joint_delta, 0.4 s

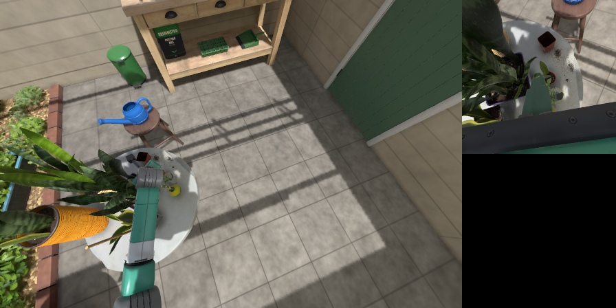R joints 83 -38 -90 93 -5 -71 119, 418 403 845, 30 55 -78, 88 -48 1, 0. Torso joints 319. Camera 256 3 1527, 36 2 -93, 5 -100 0

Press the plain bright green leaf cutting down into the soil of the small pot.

R506495495494495502500500
